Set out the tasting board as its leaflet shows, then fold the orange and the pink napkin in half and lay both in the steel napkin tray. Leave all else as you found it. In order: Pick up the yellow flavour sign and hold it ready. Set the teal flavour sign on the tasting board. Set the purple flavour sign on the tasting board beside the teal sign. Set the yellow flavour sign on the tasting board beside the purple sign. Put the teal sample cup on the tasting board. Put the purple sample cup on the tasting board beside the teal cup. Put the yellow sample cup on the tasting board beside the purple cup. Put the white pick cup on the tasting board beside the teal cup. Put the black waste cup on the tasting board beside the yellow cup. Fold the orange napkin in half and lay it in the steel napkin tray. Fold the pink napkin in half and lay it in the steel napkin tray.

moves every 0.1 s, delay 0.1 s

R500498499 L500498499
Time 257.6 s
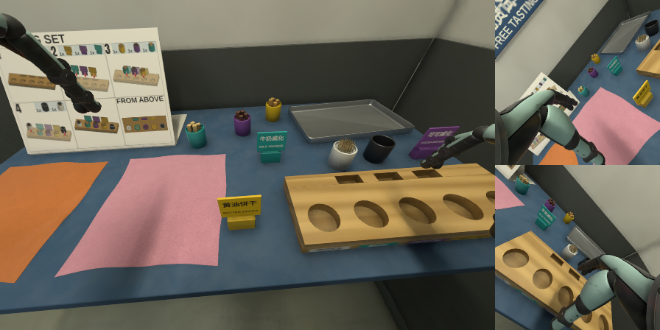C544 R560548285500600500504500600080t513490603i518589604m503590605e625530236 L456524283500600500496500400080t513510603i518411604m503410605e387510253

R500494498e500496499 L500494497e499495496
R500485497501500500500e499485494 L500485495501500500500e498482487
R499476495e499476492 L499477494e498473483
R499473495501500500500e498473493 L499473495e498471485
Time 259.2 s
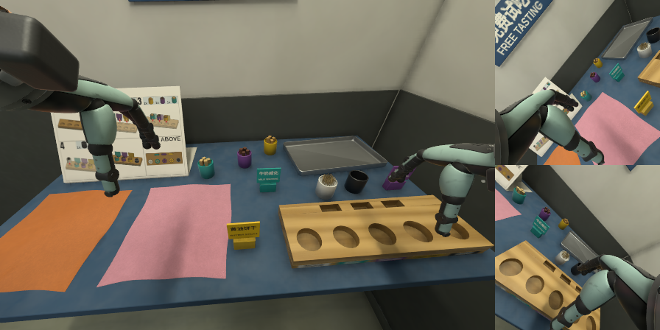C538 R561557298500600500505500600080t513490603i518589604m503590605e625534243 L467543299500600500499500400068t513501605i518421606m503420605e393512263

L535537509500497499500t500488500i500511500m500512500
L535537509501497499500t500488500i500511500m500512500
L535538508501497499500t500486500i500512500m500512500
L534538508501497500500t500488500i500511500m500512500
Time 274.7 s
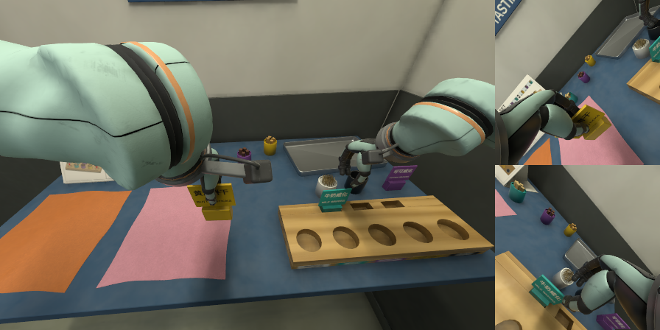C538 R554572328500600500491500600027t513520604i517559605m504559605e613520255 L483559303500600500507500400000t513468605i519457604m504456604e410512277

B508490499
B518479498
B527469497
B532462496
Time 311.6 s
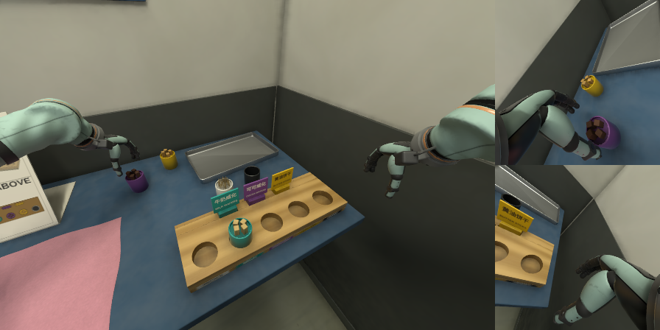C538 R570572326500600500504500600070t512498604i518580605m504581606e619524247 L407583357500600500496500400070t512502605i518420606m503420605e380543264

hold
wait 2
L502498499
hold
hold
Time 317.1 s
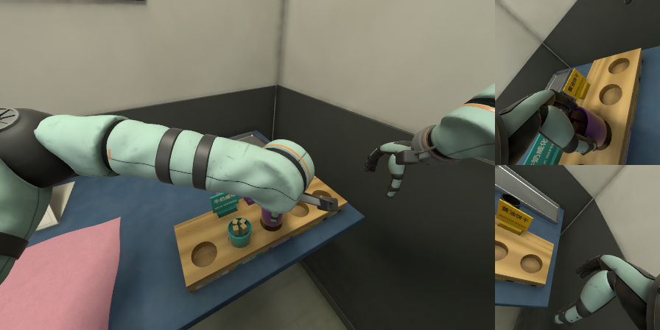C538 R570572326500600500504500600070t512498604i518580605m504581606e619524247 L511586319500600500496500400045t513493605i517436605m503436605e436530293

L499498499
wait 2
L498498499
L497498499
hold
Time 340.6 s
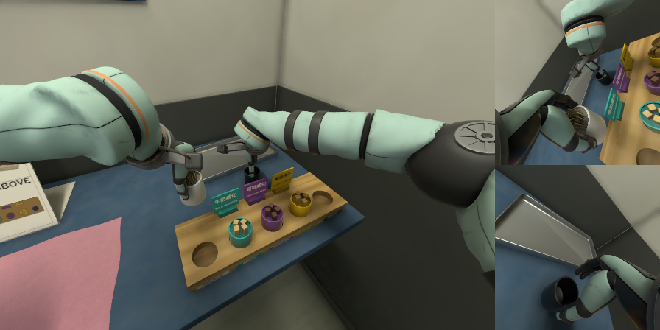C538 R500593361500600500504500600061t512502605i518576605m504577606e556535289 L469565316500600500496500400044t513491605i519433605m503434605e395525274

R500514498t500505500m500495500
R500507499t500505500i500495500m500495500
R501501499t500504500i500495500m500495500
Rt500504500i500495500m500495500
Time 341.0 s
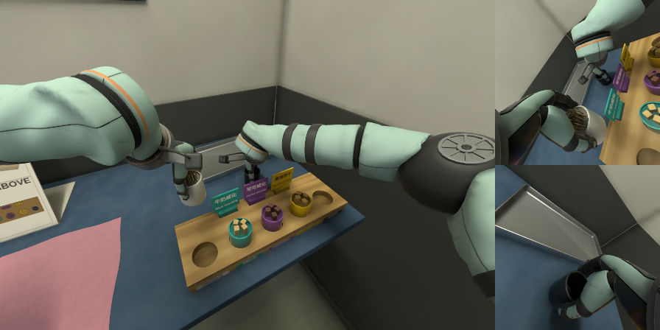C538 R500597361500600500504500600049t512508605i518569605m504570606e556537290 L469565316500600500496500400044t513491605i519433605m503434605e395525274

Rt500504500i500495500m500495500
Rt500499500i501500500m500495500
Rt500499500m500494500
Rt501510499i500494499m500497499
Rt501522497i499487498m500495498
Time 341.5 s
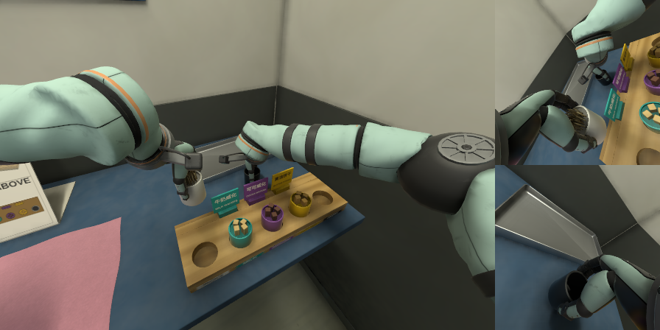C538 R500597361500600500504500600045t513509604i518567605m504566606e556537290 L469565316500600500496500400044t513491605i519433605m503434605e395525274

Rt502530494i499482497m500493498
Ri499483497m500492498
Rt502529493i499481496m500489497
hold
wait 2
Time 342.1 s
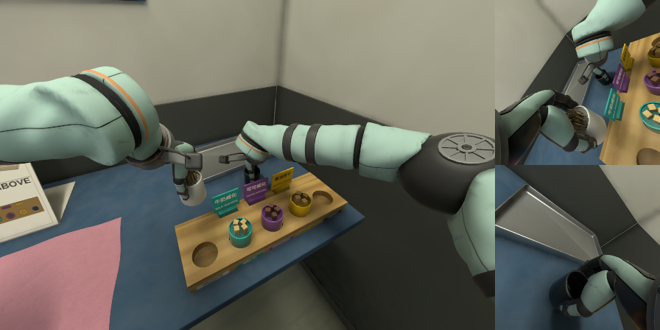C538 R500597361500600500504500600043t512511604i518567605m503566605e556537290 L469565316500600500496500400044t513491605i519433605m503434605e395525274

R501498498
R501497498
hold
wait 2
R501487498 L502501495500495500500
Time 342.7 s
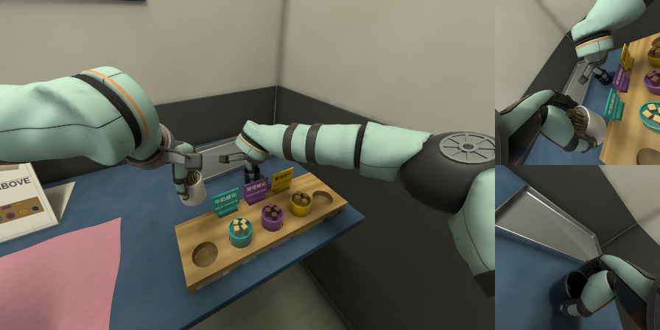C538 R500597361500600500504500600043t512511604i518567605m503566605e556537290 L469565316500600500496500400044t513491605i519433605m503434605e395525274

R501473498 L503505491500490500500
R504461496 L504507487500486500500
R507454494 L504509486500484500500
R514453490 L504510486500483501500
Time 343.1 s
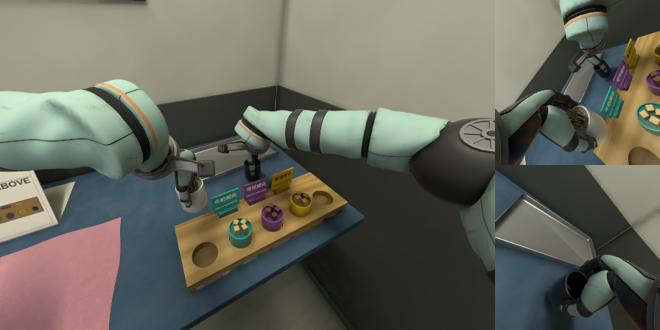C538 R502581360500600500504500600043t512511604i518567605m503566605e558529287 L470569312501600500516500401044t513491605i519433605m503434605e400521276

R520456485 L504511486500483501500
R528464480 L505511486500483500500
R534473476500500500500 L505511485500483500500
R536483475 L504512485500483501500
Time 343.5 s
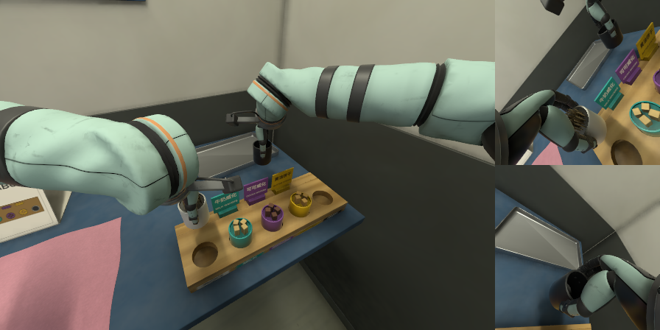C538 R513566352500600501504499600043t512511604i518567605m503566605e571518281 L472575306500600500541500409044t513491605i519433605m503434605e408515278

R535492475 L504513486500483501500
R528497480 L505514487499484500500e531477497
R519500486 L503515487499485500500e539461485
R510500492 L501514491500489500500e539464483
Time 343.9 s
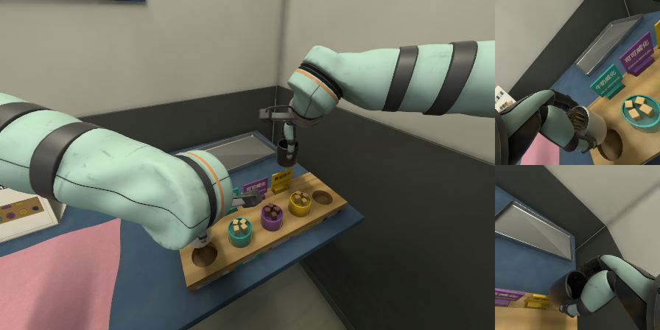C538 R524564344500600501504499600043t512511604i518567605m503566605e585515275 L473581301500600499560500420044t513491605i519433605m503434605e422503275

L501511494500493500500e531477487
L500506496500496500500e518491494
R499499500 Le505499500
hold
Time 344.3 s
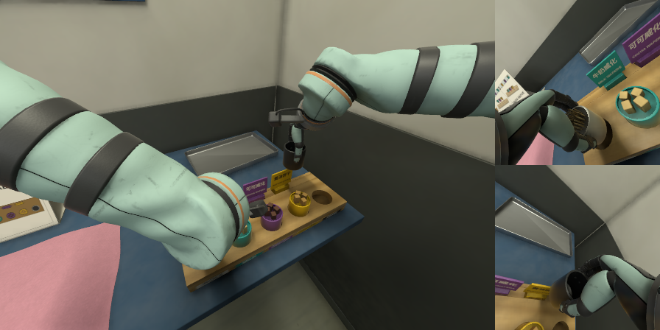C538 R526564343500600500504500600043t512511604i518567605m503566605e585515275 L473586299500600500568500427044t513491605i519433605m503434605e431497272

hold
Rt501528493m501490498
hold
L501500499499500501500
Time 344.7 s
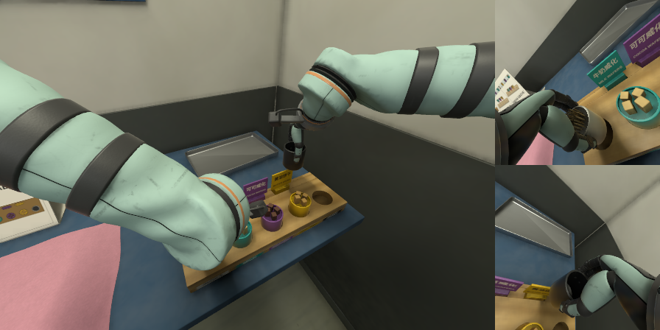C538 R526564344500600500504500600043t512511604i518567605m503566605e585515275 L473586299500600500568500427044t513491605i519433605m503434605e431497272

L502501498498501503500
L503502497497501503500t501471493i498518496m501511498
L502503497498500502500
L500504499
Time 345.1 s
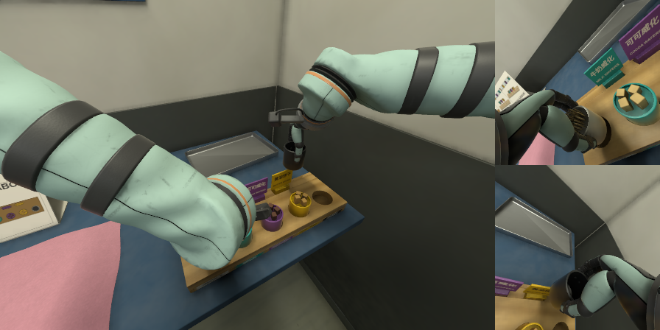C538 R526565344500600500504500600043t511511604i518567605m504566605e585515275 L474587298496600496567500426044t513491605i518433605m504434605e434497273

L499504499
L499504499
L500504499
L500504499
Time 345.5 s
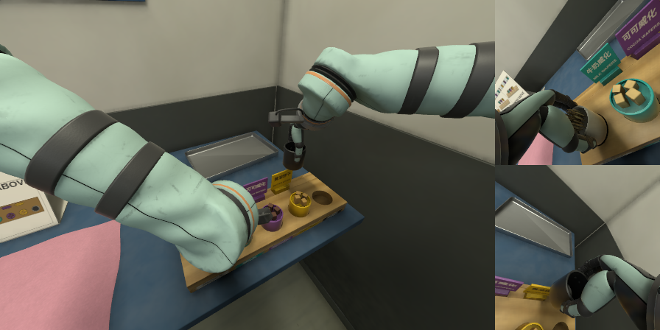C538 R526564344500600500504500600043t511511604i518567605m504566605e585515275 L474590298496600496567500426044t513491605i517433605m504434606e435499274

L500504499e504502502
L500504499e506501501
L500503499e505501502
L500503499e505501502
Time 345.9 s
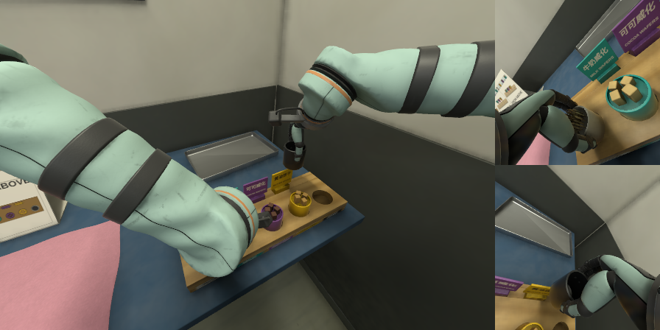C538 R526564343500600500504500600043t511511604i518567605m504566605e585515275 L474592298496600496567500426044t513491605i517433605m504434606e437498274

L499502499
Rt504528493 L499500499
hold
L500499499
